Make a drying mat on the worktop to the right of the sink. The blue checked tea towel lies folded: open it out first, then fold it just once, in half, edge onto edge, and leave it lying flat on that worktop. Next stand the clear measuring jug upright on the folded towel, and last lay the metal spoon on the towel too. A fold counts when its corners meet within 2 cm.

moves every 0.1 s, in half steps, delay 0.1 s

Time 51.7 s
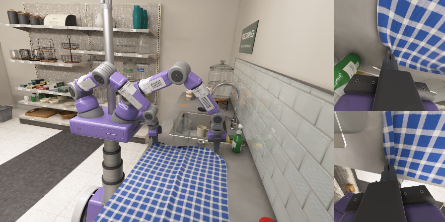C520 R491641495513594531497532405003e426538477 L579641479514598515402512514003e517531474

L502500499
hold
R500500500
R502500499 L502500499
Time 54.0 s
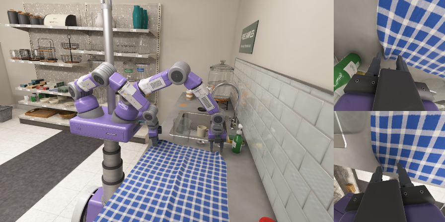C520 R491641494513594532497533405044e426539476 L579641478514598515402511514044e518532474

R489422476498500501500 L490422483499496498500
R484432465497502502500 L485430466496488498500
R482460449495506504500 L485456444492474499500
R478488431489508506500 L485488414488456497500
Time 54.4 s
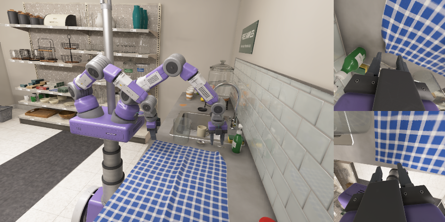C520 R489626488513595530496531405044e420531476 L577626473514598514401513507044e511523475

R476504421488510507500 L482508399485444496500
R473510418488512507500 L480510393482442496500
R470512417486510508500 L480510393482442496500
R473510418486510508500 L481510394482442496500
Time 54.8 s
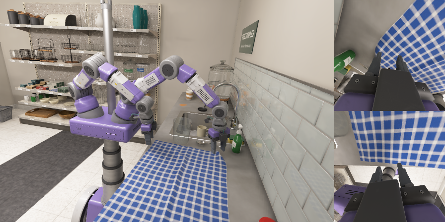C520 R483627471510597520487521403044e416529474 L573626450513599507407514465044e508525467

R473510418489512508500 L483512393482442496500
R473512418488510507500 L483510393481442494500
R472512419486510508500 L481510392481442494500
R472510419486512508500 L483510393482442496500
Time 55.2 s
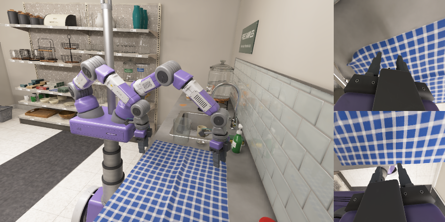C520 R477630452505599510478511403044e415531472 L569629426515599499432510427044e504530457

R472510423488510507500 L483512400484444495500
R476512431489508506500 L486512411485450496500e471542454
R484514452491506504500 L490514437488466497500
R492518479495504504500 L495518474
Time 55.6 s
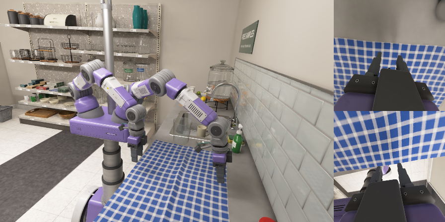C520 R471632436501600501470501404044e415535469 L565631405519598494466501406044e498539446

R500516497 L500516497499496498500
hold
hold
hold
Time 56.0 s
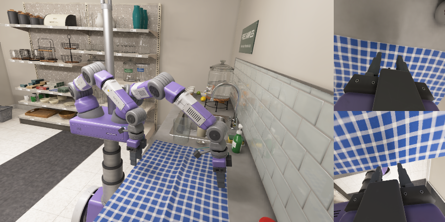C520 R471635435500600500469500405044e416537469 L565634404520598494470500405044e497543444

L500500500
R498512501 L507512500
R497534500 L516536498
R494550499 L519550496
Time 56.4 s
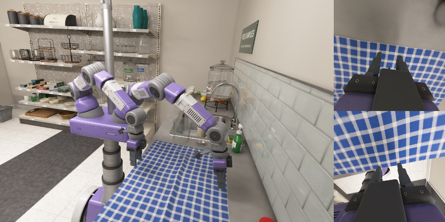C520 R470637435500600500469500405044e417538469 L566636404520598494470500405044e497543443

R496548498 L519550496
R497540500 L513540498
R498528501 L506528501
R498516501 L500516500
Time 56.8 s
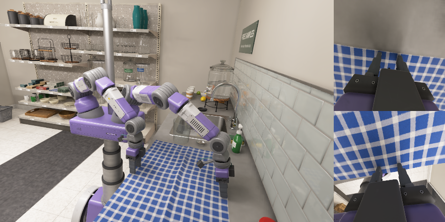C520 R470647435500600500469500405044e418543467 L569646403520598494470500405044e502553443

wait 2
R500508500
hold
R500508500500498500490 L500506500501500502490
R500508500500498500490 L500506500501500502490
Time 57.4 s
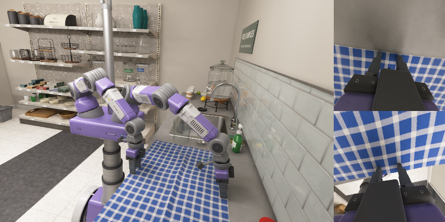C520 R470647435500600500469500405044e419544467 L569646403520598494470500405044e502554443

R500508500500500500490 L500506500500500500490
hold
R500508500501500502490
R500508500501500502490 L500506500500500500490
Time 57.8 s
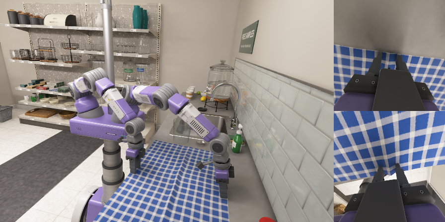C520 R470647435500600500470500405035e418544467 L570646403520598494470500405035e502555443

R500508500500500500490 L500506500500500500490
L499506498501500502490
L499506498501500502490
R498508501500500500490 L500506500500500500492
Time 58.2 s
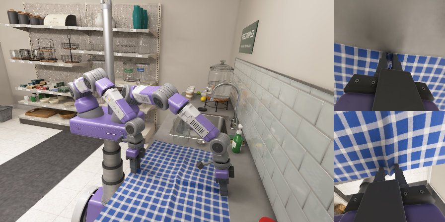C520 R470647435500600500470500405025e418544467 L569646403520598494470500405016e502555443

R498508501500500500490 L500506500500500500493
R498508501501500502492 L500506500500500500495
R500508500501500502492
R501508502
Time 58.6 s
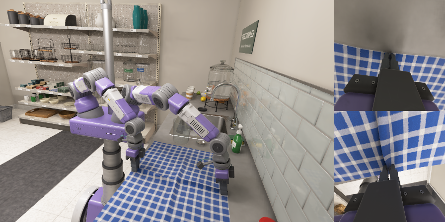C520 R470647435500600500470500405006e418544467 L570646403520598493470500405006e502555443

R501508502500500500495
hold
hold
hold
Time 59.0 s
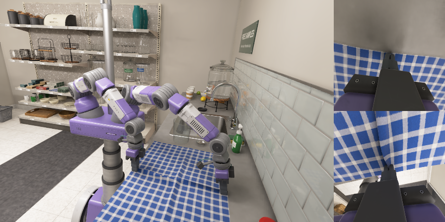C520 R470647435500600500470500405003e419544467 L570646403520598493470500405003e502554443

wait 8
R500500500 L499498498
R499484496 L498482494
R498470491 L498468491
R497464492 L498462491
R498472494 L498472494
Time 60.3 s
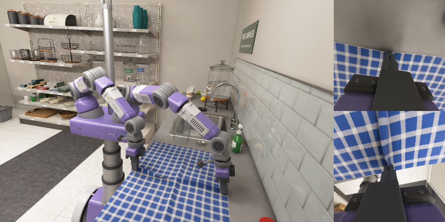C520 R469644434500600500470500405003e417542467 L569643402520598494470500405003e501552443

R500488497 L499488496
hold
hold
R500498500
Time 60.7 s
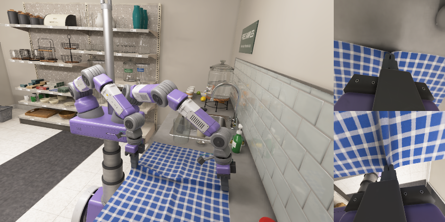C520 R469640433500600500470500405003e416541467 L569639401520598494470500405003e501551443

hold
L500500500
hold
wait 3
R498456477489498498500 L498458481484500499500
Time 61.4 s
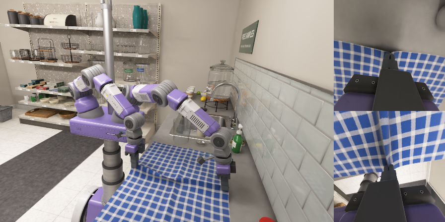C520 R469640433500600500470500405003e416540467 L569639401520598494470500405003e501551443

R493410450476496495500 L497416460470500497500
R488388434472496493500 L495392444465498496500
R487390420474496495500 L494390432465498496500
R488390404474496495500 L496390418465500496500
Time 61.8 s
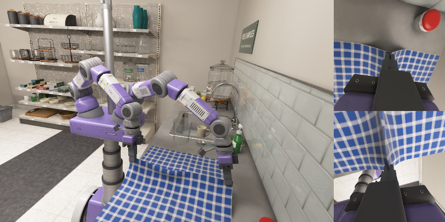C520 R468624424503599486472487405003e412530470 L569624393522595476470483406003e499539447

R487392395472496496500 L497392412465500496500
R485398394471496494500 L497398412465500496500
R486408398471496494500 L494406415463500498500
R488420411471496494500 L496420425462500496500
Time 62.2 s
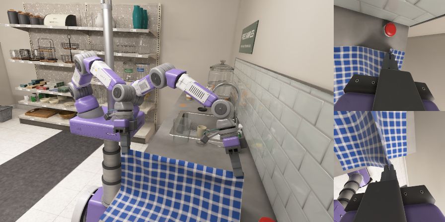C520 R465598399509593464474467409003e407525470 L567598372525583450469457415003e498532451

R492430429474496495500 L498432441466500495500
R495438454483498498500 L500440463480500497500
R497446472 L500444477
R498452487499500498500 L499452488
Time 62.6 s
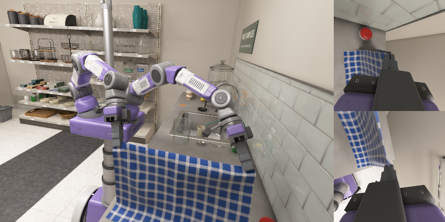C520 R463584386512586451475454415003e405525469 L567584362526571435468442425003e498530452

R499456496 L500456497
R500454500 L500454500
R501456502 L501454502
R501456502 L503456500
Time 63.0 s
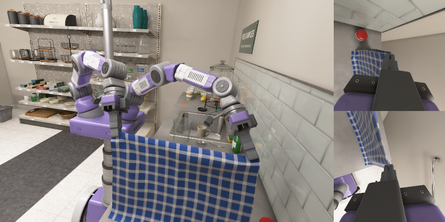C520 R463573384513586450475454415003e405525469 L567573360526571435468442425003e498531452

R500456500 L502458499
R500458500 L500460500
R500464500 L500464500
R500478500 L500478500
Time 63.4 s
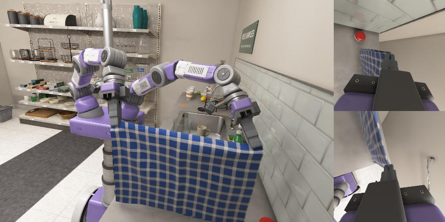C520 R463564384513586450475454415003e407527469 L567564360526571435468442425003e499531452

R500494500
hold
hold
hold
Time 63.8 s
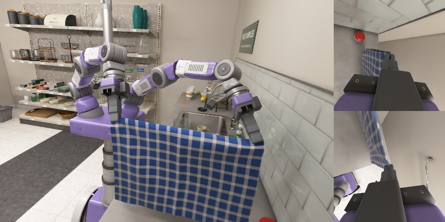C520 R463561384513586450475454415003e408528469 L567561360526571435468442425003e500532451

hold
hold
hold
hold
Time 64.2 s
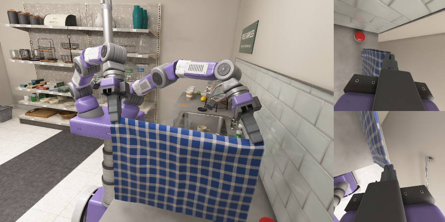C520 R463561384513586450475454415003e408528469 L567561360526571435468442425003e500532451

hold
hold
hold
hold
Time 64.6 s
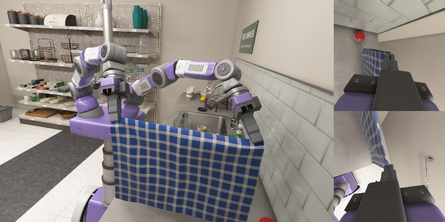C520 R463561384513586450475454415003e408528469 L567561360526571435468442425003e500532451

hold
hold
hold
hold
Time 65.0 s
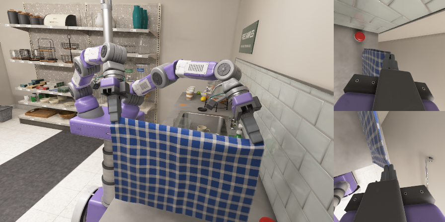C520 R463561384513586450475454415003e408528469 L567561360526571435468442425003e500532451

hold
hold
hold
hold
hold
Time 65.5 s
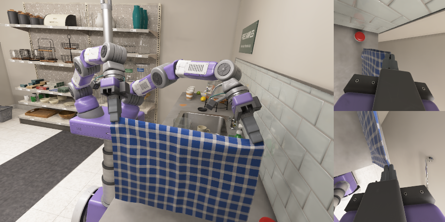C520 R463561384513586450475454415003e408528469 L567561360526571435468442425003e500532451

E499500
E484500
E456500
E422499
E394499
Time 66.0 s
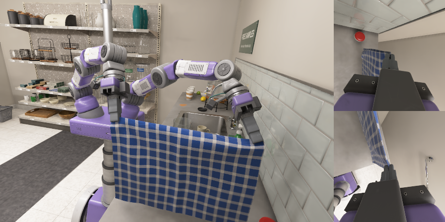C520 R463561384513586450475454415003e408528469 L567561360526571435468442425003e500532451

E379499
E383499
E403499
E437499
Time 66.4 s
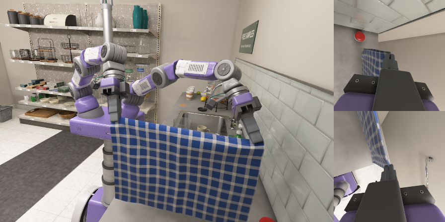C520 R463561384513586450475454415003e408528469 L567561360526571435468442425003e500532451

hold
hold
hold
hold
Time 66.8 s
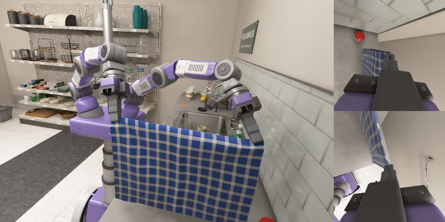C520 R463561384513586450475454415003e408528469 L567561360526571435468442425003e500532451

hold
hold
R519422582 L522424580e486434548
R538352658 L540352658e487392593
R515428596 L517426596
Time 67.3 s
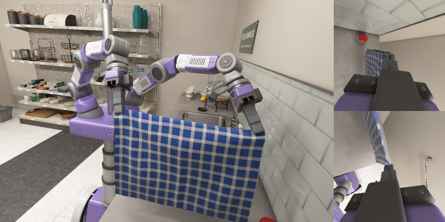C520 R466550394513586450475454415003e407522474 L570551370527571435468443424003e498527455

R483590445 L484584447
R489588431 L492586436
R521458560 L522458562
R525394634 L527388636496500499500
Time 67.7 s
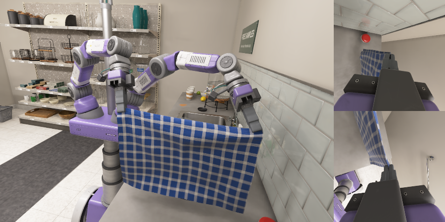C520 R467555394513587452475456414003e405517477 L570556370526572436469444424003e497522458

R493498519 L494490523
R467606365 L468602367
R474592342 L476594344
R492506438 L493508440
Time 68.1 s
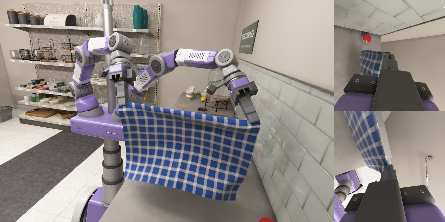C520 R464557392512586451475455415003e406517477 L568557368526571435469442425003e498522459

R499440530 L503434533
R500434536 L502426541
R500466490 L501464494
R498516461 L500518464
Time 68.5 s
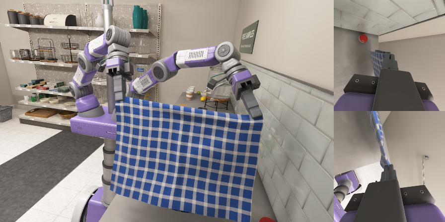C520 R464546394513585449475453415003e410524473 L568546370527570433468441426003e500528455

R498544477 L500544478
R491548493 L493544493
R490556476 L490554476
R492554460 L492554460
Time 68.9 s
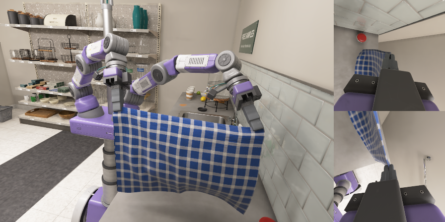C520 R463556389513585450475454415003e409525471 L567555365527570434468442425003e499529454

R498530473 L500532474
hold
hold
R499496504
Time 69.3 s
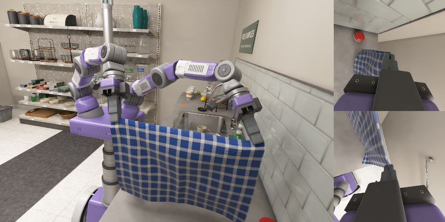C520 R463561384513586450475454415003e408528469 L567561360527571434468442425003e499532451

hold
hold
hold
L499496504
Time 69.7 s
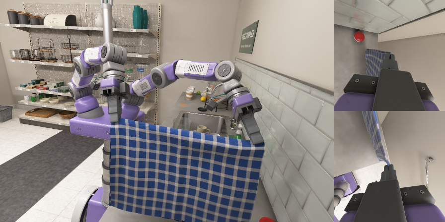C520 R463561384513586450475454415003e408528469 L567561360526571434468442425003e499532451

hold
hold
hold
hold
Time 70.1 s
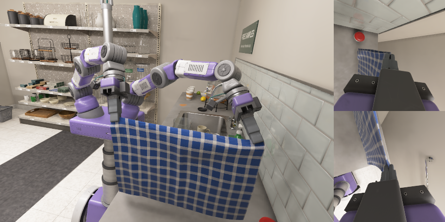C520 R463561384513586450475454415003e408528469 L567561360527571434468442425003e499532451

hold
hold
hold
hold
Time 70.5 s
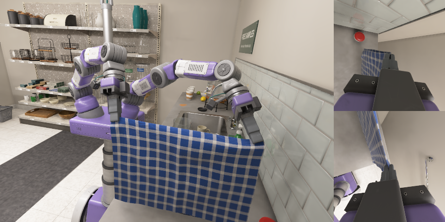C520 R463561384513586450475454415003e408528469 L567561360527571434468442425003e499532451

hold
hold
hold
hold
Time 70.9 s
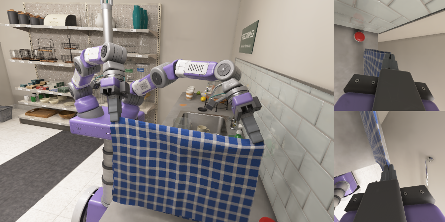C520 R463561384513586450475454415003e408528469 L567561360527571434468442425003e499532451

hold
hold
hold
hold
